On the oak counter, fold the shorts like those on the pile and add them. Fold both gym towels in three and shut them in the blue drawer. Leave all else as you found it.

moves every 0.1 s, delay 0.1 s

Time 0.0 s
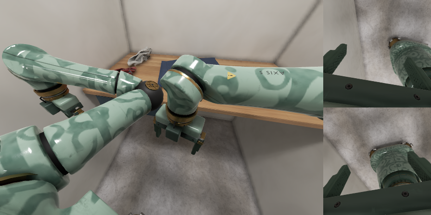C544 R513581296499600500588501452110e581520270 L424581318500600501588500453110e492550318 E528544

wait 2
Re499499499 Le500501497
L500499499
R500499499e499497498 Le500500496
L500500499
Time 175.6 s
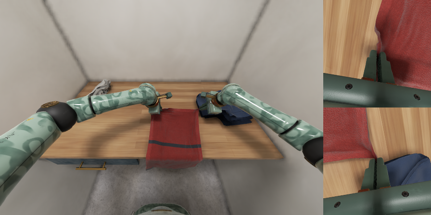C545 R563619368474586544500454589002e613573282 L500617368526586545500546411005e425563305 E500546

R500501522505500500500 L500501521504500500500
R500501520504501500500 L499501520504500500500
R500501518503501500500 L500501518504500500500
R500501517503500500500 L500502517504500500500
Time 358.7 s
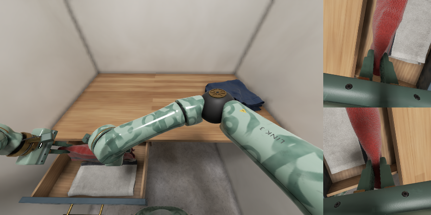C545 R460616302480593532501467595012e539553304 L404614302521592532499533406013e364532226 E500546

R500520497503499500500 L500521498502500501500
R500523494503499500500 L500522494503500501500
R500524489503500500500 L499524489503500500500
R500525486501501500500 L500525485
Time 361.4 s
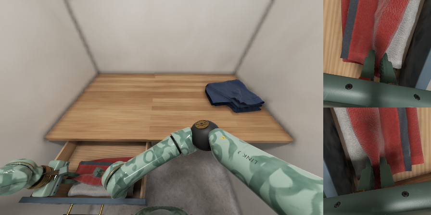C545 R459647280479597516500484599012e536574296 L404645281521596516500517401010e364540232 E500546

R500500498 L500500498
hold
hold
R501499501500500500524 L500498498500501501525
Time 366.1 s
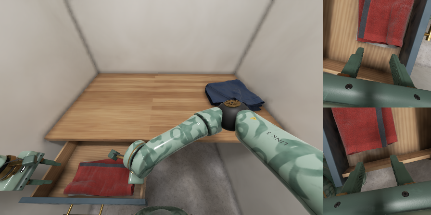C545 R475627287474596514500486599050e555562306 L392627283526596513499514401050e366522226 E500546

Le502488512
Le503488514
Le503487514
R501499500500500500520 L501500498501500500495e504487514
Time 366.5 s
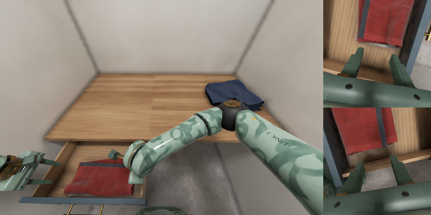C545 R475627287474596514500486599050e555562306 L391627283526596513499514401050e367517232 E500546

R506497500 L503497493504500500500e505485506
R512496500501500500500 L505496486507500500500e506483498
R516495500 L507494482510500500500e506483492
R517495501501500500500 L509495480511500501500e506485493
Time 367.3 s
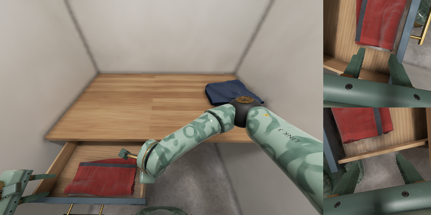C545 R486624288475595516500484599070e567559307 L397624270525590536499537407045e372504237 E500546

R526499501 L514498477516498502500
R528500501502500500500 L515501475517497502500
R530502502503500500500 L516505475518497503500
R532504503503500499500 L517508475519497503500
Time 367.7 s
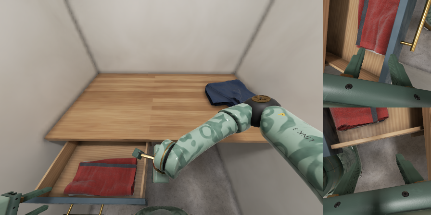C545 R498624289474595519500481598070e579558306 L403624260522579557500558419045e368514232 E500546

R533505502503500499500 L517511476518497503500
R535506502503500500500 L518513478518497503500
R536506502503500500500 L518514483518496504500
R538507503503500499500 L519515486517496504500
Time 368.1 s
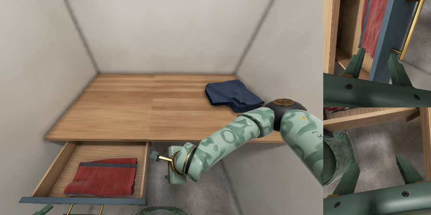C545 R512627290474594523500476597070e595559300 L411629251516562576500578437045e364540228 E500546

R539509503503501499500 L519520488516495503500
R540511503503501499500 L519524490514494503500
R539512503503500499500 L517526492513494502500e520556479
R537512503503500499500 L514525494512495502500e520540468
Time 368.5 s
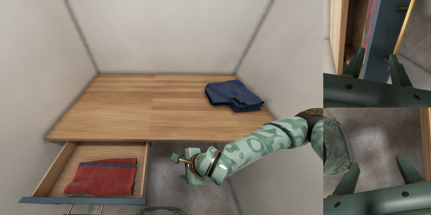C545 R528631291475593527500472596070e612558289 L419638246509544589500590456045e370568224 E500546

R534512502503500499500 L507521495510495503500e518529470
R530511501503501500500 L503518499509496502500e516524480
R527510502503500500500 L503515508508497501500
R524509501503500500500 L503513514506498501500
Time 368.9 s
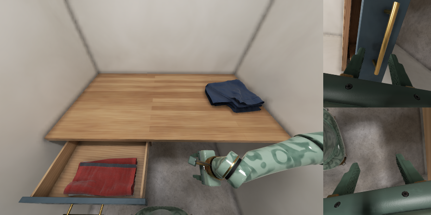C545 R542635291476592531500468595070e624557277 L422646245502530596500596470045e377579214 E500546

R515506500 L502507511
R506502500 L500502505
hold
hold
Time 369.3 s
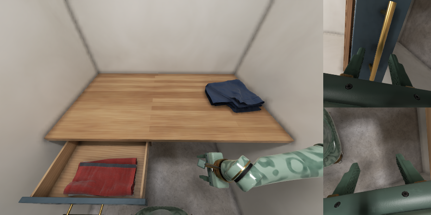C545 R547637292476591533500466594070e627557273 L423649249500526597500597474045e378581215 E500546

R499500500501500500500
hold
R500499499 L500501501
L500501503
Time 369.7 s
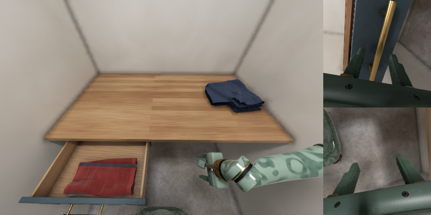C545 R547638292476591533500466594070e626557273 L423649249501526597500597474045e378581215 E500546

L501502505
R500500500 L500502505
L500502505
L500501506
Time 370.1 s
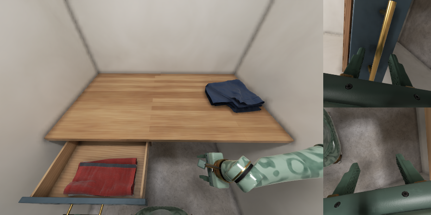C545 R547637292476591534500466594070e627557273 L423650251501526597500597474045e378581215 E500546

L501501506
L500502505
L500502505
L500502505
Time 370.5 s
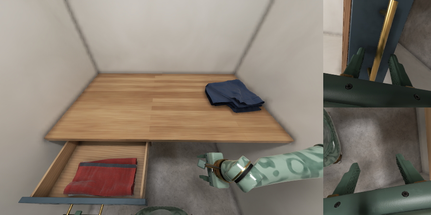C545 R547637292476591533500466594070e627557273 L423651253501526597500597474045e378582216 E500546

L501501504
hold
hold
L500500500
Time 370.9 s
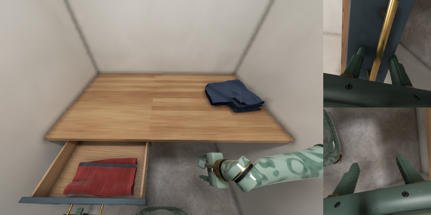C545 R547637292476591533500466594070e627557273 L424651255501526597500597474045e378582217 E500546

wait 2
L500499500500500500493
hold
L500500500500500500493
hold
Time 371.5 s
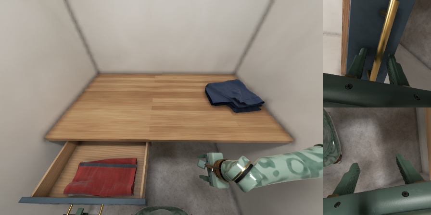C545 R547637292476591533500466594070e627557273 L424651255501526597500597474031e378582217 E500546

L500500500500500500493
hold
L500499499500500500493
hold
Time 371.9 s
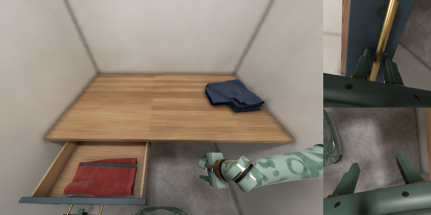C545 R547637292476591533500466594070e627557273 L424651255501526597500597474017e378582217 E500546

L500500500500500500493
hold
L500499500501500500496
hold
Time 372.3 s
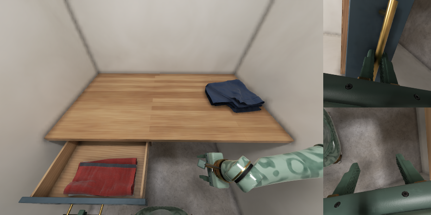C545 R547637292476591533500466594070e627557273 L424651255501526597500597474011e378582217 E500546

L500499500500500500496
hold
R500500500
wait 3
L500499503
L500499507
L500499512
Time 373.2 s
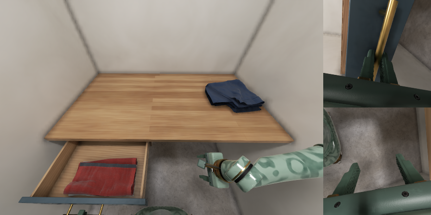C545 R547637292476591534500465594070e627557273 L424651255501526597500597474011e378582217 E500546

L500499514
L500499515
L500499515
L500499516
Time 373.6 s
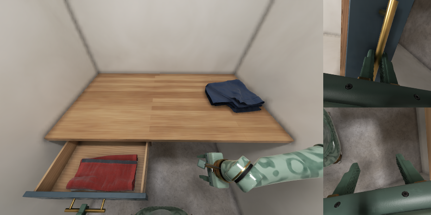C545 R547637292476591534500466594070e627557273 L424651261501527596500596473011e378582220 E500546

L500499517
L500499519
L500499520
L500499521
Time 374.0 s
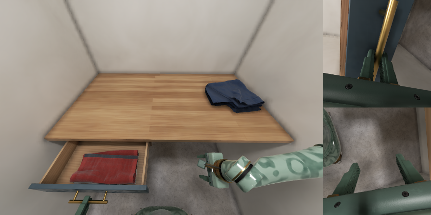C545 R547637292476591534500465594070e627557273 L424651268501527596500596473011e377581223 E500546

L500499522
L500499523
L500499524
L500499524
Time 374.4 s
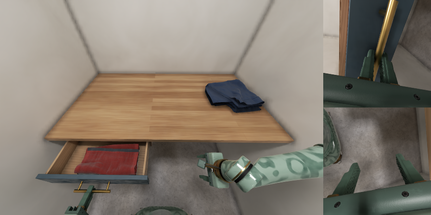C545 R547637292476591534500465594070e627557273 L424651277501526596500596474011e377581226 E500546

L500499525
L500499524
L500499524
L500499524
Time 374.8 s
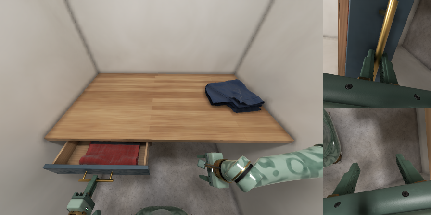C545 R547637292476591534500465594070e627557273 L424651286501526596500596474011e376581229 E500546

L500499524
L500499522
L500499521
L500499520
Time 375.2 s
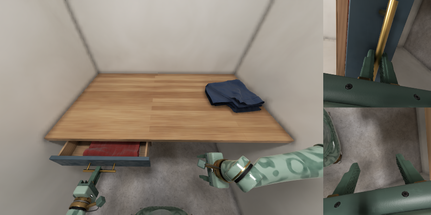C545 R547637292476591534500466594070e627557273 L424651296501527596500596473011e377582232 E500546

L500499519
L499499517
L499499516
L499499515
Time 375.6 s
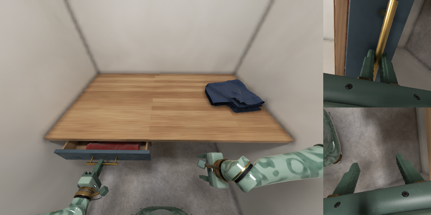C545 R547637292476591534500466594070e627557273 L424651304501526596500596474011e377583236 E500546

L499499514
L499499514
L499499513
L499499510
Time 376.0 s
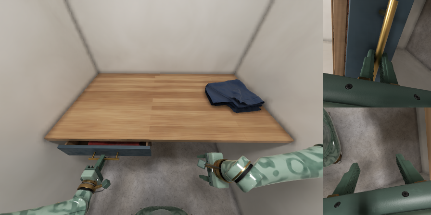C545 R547637292476591534500466594070e627557273 L424651310501527596500596473011e378583238 E500546

L499499505
hold
hold
L499499501
L499499504501499499500
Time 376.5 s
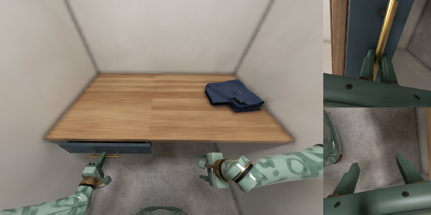C545 R547637292476591533500466594070e627557273 L424651312501526596500596474011e378584238 E500546

L499499506
L499499506
L500499506
L500499506
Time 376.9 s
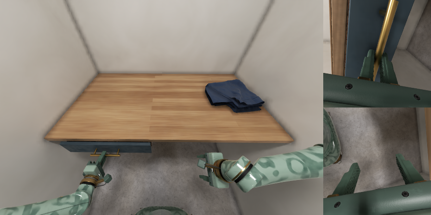C545 R547637292476591534500466594070e627557273 L424651314501526597500597474011e379584239 E500546

L500499506
L500499505
L500499503
L500499500
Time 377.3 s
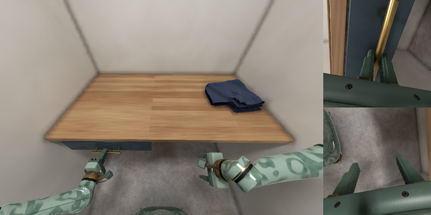C545 R547637292476591533500466594070e627557273 L424651318500526597500597474011e380585240 E500546

L500499500
L500499502
L500499504
L500499506
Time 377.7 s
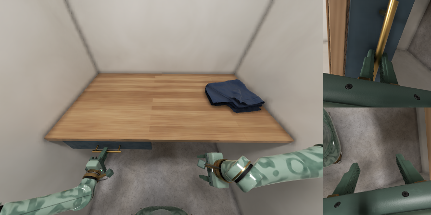C545 R547637292476591534500465594070e627557273 L424651319500526597500597474011e380585241 E500546

L500499507
L500500500500500500500
hold
hold
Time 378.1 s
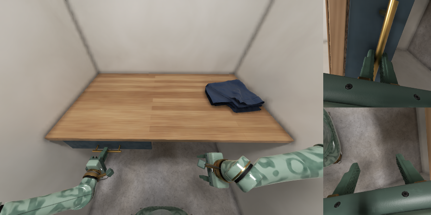C545 R547637292476591533500466594070e627557273 L424651319500526597500597474011e380585241 E500546

hold
hold
hold
L500500500
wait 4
L500500500500500500538
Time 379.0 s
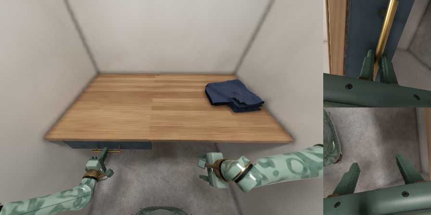C545 R547637292476591534500466594070e627557273 L424651319500526597500597474011e380585241 E500546

hold
hold
hold
hold
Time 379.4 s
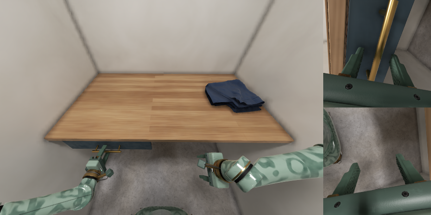C545 R547637292476591533500466594070e627557273 L424651319500526597500597474049e380585241 E500546

hold
L500497492501500499520
L499495485
L499493478
L499492474
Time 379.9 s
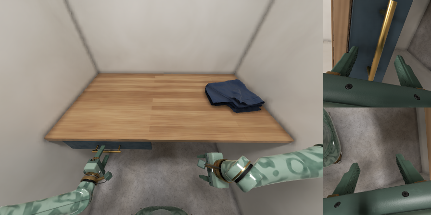C545 R547637292476591533500466594070e627557273 L424649313500525597501597475069e378583238 E500546

L500491471499501500500
L499490470499502500500
L500490470498503499500
L500491473498503499500
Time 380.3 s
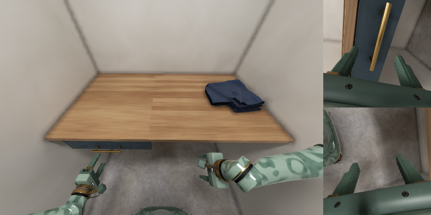C545 R547637292476591533500466594070e627557273 L424646301503527596500596472069e374578233 E500546

L500492477498502499500
L500493482498502499500
L500495490
L500498496
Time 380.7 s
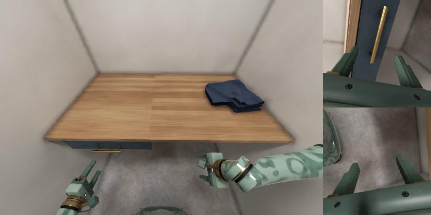C545 R547637292476591534500466594070e627557273 L423643293506530595501595470069e372573231 E500546

hold
hold
hold
hold
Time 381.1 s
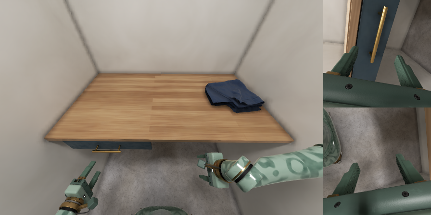C545 R547637292476591533500466594070e627557273 L423643293506530595501595470069e372573231 E500546

hold
hold
hold
hold
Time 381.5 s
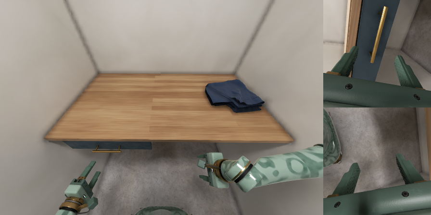C545 R547637292476591533500466594070e627557273 L423643293506530595501595470069e372573231 E500546

done
